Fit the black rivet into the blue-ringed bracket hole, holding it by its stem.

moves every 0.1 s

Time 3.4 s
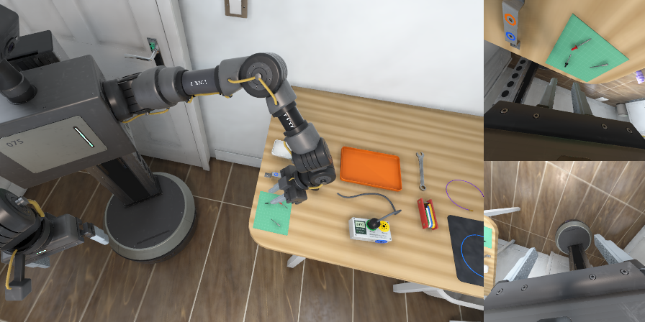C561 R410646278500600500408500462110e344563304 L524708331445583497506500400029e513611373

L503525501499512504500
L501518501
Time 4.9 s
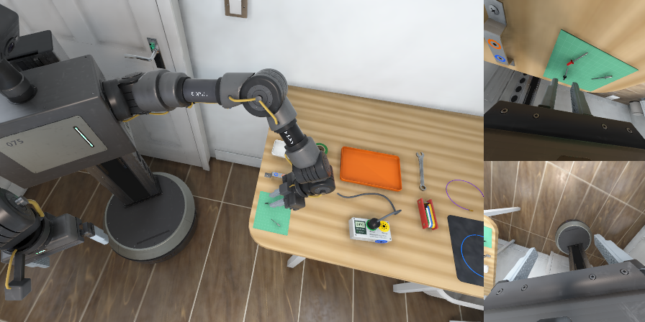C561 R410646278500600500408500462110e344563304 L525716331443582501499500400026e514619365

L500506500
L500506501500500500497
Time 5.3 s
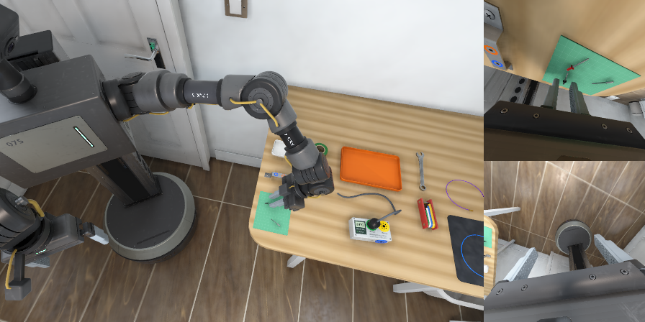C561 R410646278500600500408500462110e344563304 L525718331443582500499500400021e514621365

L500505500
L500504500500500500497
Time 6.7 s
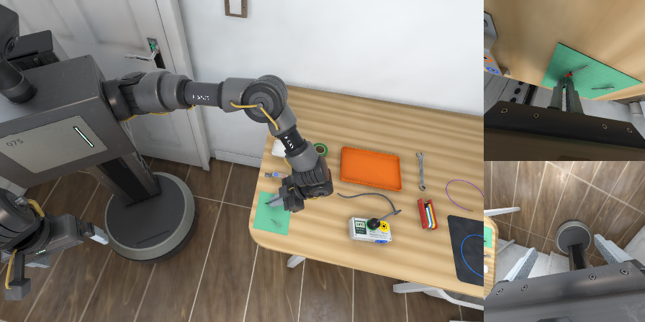C561 R410646278500600500408500462110e344563304 L525721331443582500499500400008e514623364

L499500500500500500497
hold
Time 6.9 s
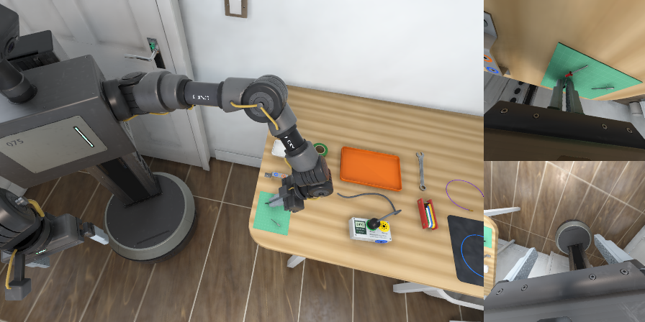C561 R410646278500600500408500462110e344563304 L525721331442582500499500400007e514623364

hold
hold
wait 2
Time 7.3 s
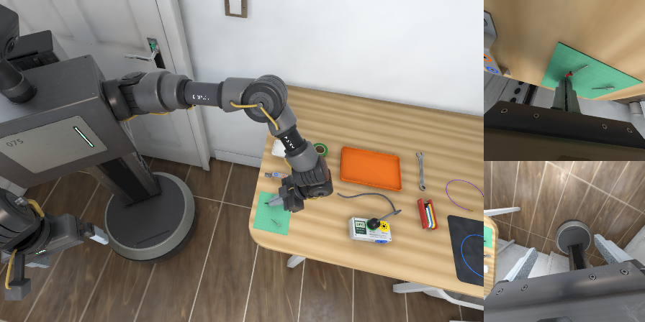C561 R410646278500600500408500462110e344563304 L525721331442582500499500400002e514623365

L500494501500501496496
L501487502500502490500
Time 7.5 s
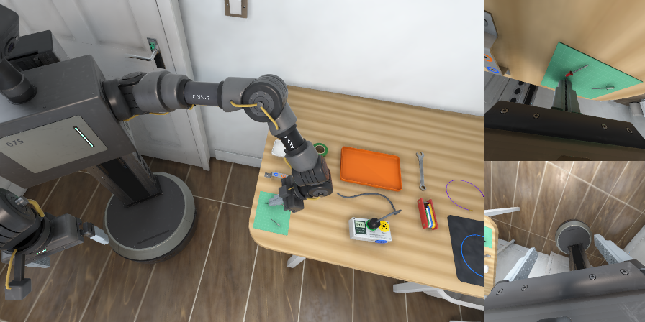C561 R410646278500600500408500462110e344563304 L525720331444583501499500400001e514621365

L501480504500504480500
L501476507499506472500
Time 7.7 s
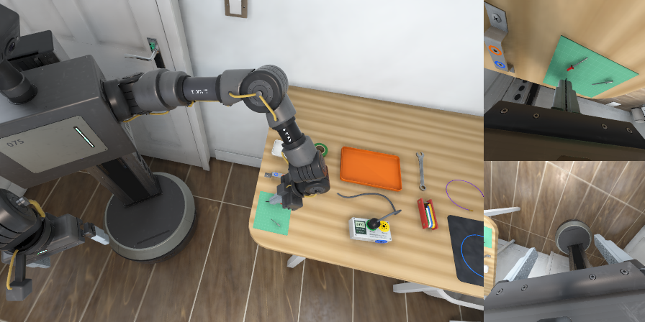C561 R411646278500600500408500462110e344563304 L526717332454589502497500400001e513614368

L502475511498507467500
L504477515497507465500
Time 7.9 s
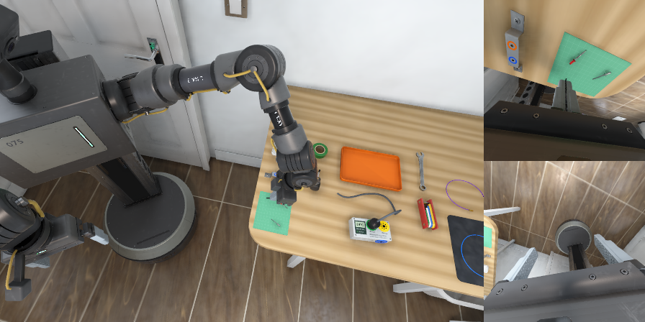C561 R410646278500600500408500462110e344563304 L526712334476597502492500400001e510603375

L506482519497507464500
L506485521496508463500
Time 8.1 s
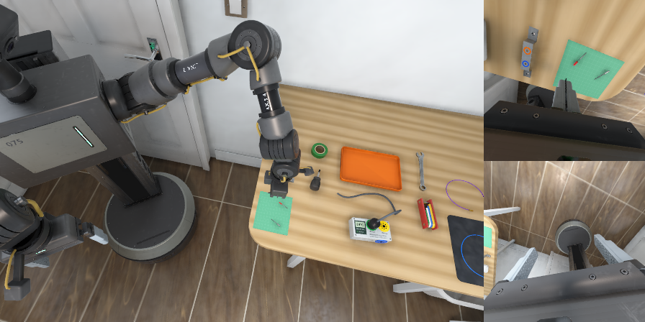C561 R410646278500600500408500462110e344563304 L527708338501600500487500401001e507596381

L505488522495508463500
L505491523493508464500
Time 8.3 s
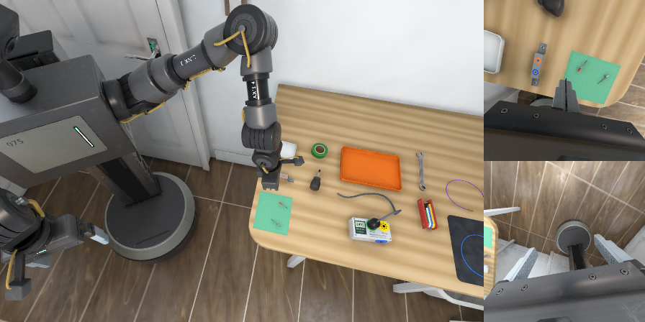C561 R410646278500600500408500462110e344563304 L528705342527596495481500402001e505592386

L504495523493507465500
L504498522492507466500
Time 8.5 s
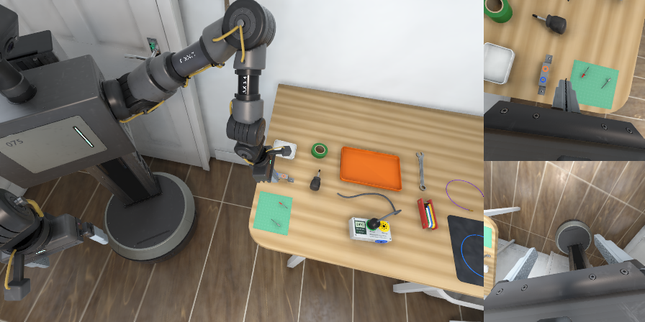C561 R410645278500600500408500462110e344563304 L529704347549587488476500403001e505592388

L503501518492507471500
L503504515493506475500
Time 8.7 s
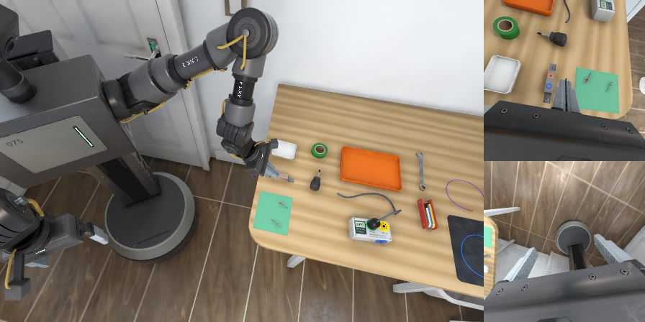C561 R410646278500600500408500462110e344563304 L529704351565574481471500404001e507596387

L503506513494504478500
L502509512494504481500e500528420
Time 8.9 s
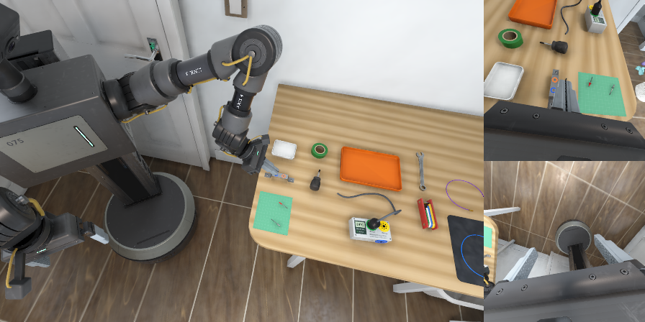C561 R410645278500600500408500462110e344563304 L530705355575562476469500405001e509601374

L501511509495504485500e504535453
L503512510497502490500e513532499
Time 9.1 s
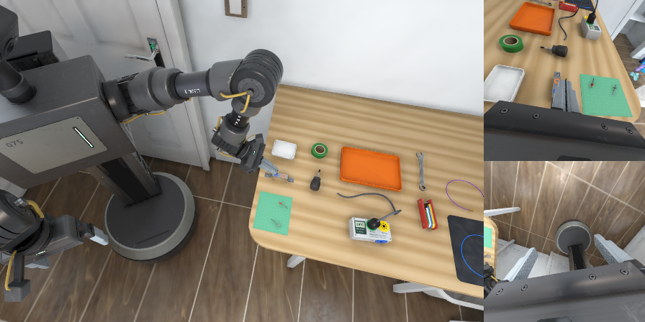C561 R410646277500600500408500462110e344563304 L530707356580552471466500406001e509607363

L503513509e514525519
L502509505e509514518
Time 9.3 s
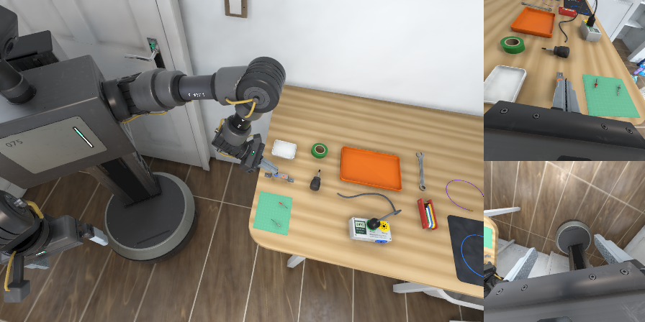C561 R410646278500600500408500462110e344563304 L531710358582549470466501406001e512612366

hold
hold
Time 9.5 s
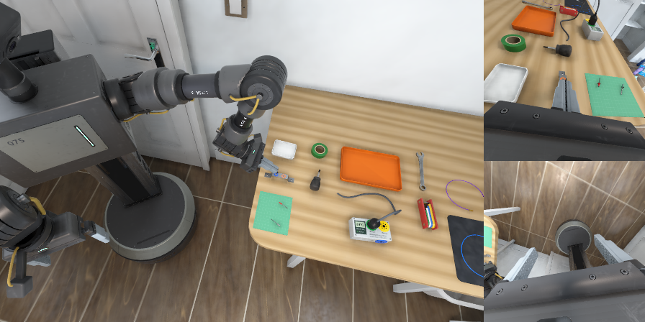C561 R411645278500600500408500462110e344563304 L531711359582549470466500406001e513614368

hold
L500500500
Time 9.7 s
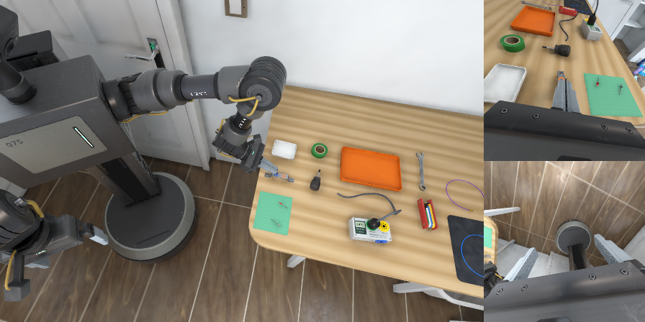C561 R410646277500600500408500462110e344563304 L531711358582549470465501406001e513614368

hold
hold
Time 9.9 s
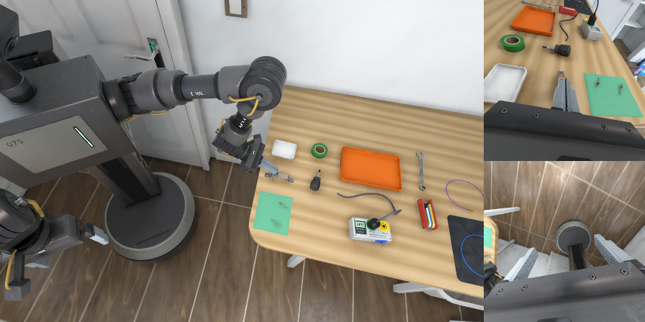C561 R410646278500600500408500462110e344563304 L531711358582549470465500406001e513614368

hold
hold
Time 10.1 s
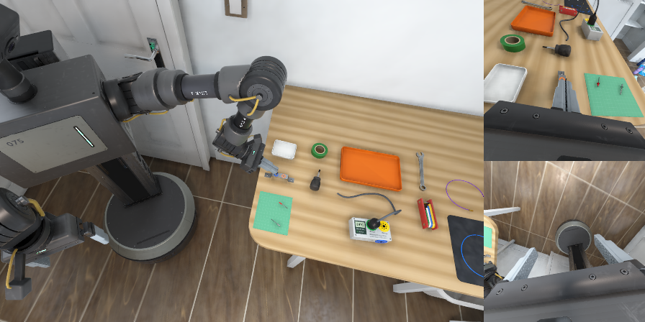C561 R410646278500600500408500462110e344563304 L531711358582549470465500406001e513614368

hold
hold
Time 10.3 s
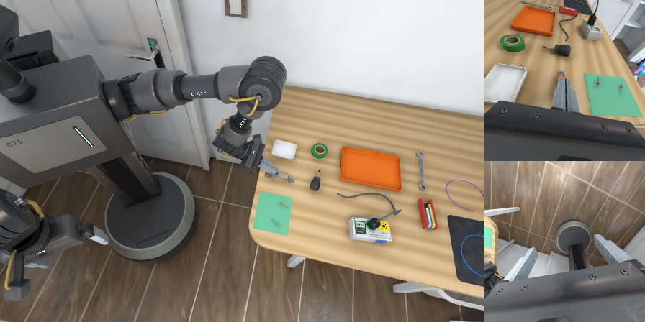C561 R410646278500600500408500462110e344563304 L531711358582549470465501406001e513614368

L499501501499500500500e503503507
L499502500499500499500e505505514
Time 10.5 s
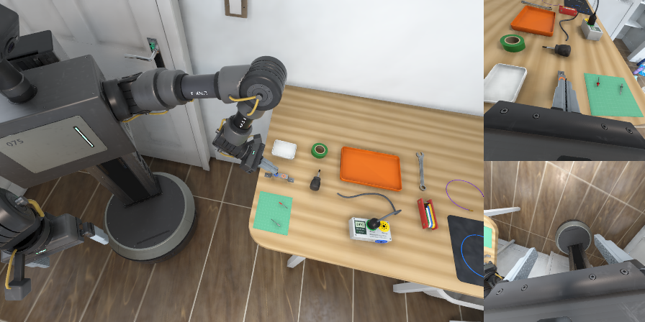C561 R410646278500600500408500462110e344563304 L531711358582549470465500406001e513614369

L499503500e505506516
L499503500e504506514
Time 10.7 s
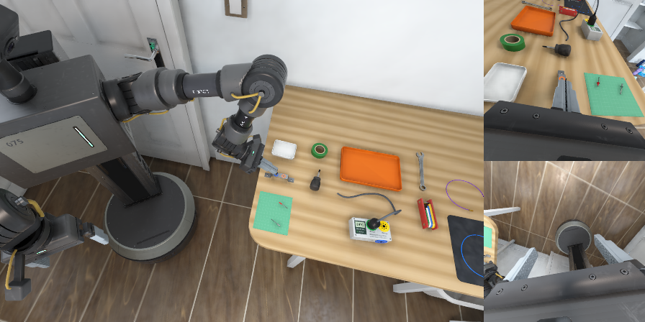C561 R410646278500600500408500462110e344563304 L531712358582548470466500406001e514615372

L499503500e504506513
L500503500e504507513
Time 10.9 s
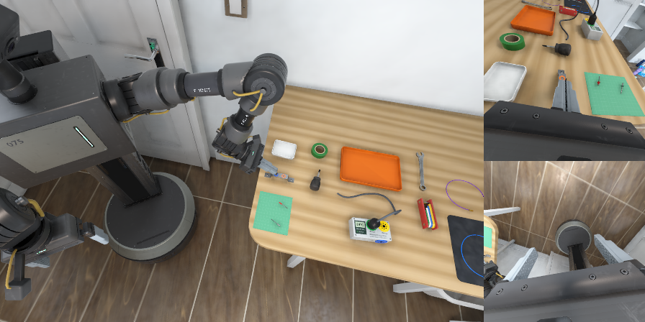C561 R410645278500600500408500462110e344563304 L531712358582548470465500406001e515617375

L500504500e504508513
L500505500e504508512
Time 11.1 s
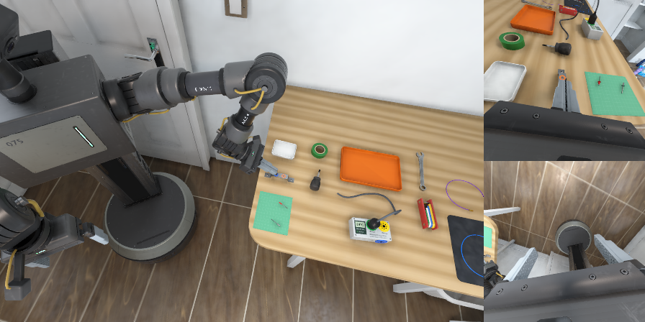C561 R410646278500600500408500462110e344563304 L531713358582548470465500406001e516618377

L499505500e503507508
L499504500
